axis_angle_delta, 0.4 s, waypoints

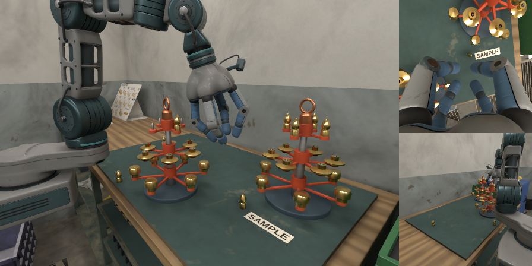R 441 -393 204, 25 -16 -96, -82 -56 -11, 34, tips 0 -27 157, 26 0 157, 0 26 157, -27 0 157. Base. Camera 87 -739 339, 61 75 -26, 78 -63 -1

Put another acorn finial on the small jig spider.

position: 2.7 -4.3 -12.8; rotation: 0.57 0.29 -0.77 13.0; gripper: 3.3; thumb: 0.0 0.0 0.0; index: 0.0 0.0 0.0; middle: 0.0 0.0 0.0; ring: 0.0 0.0 0.0
base: 0.0 0.0 0.0
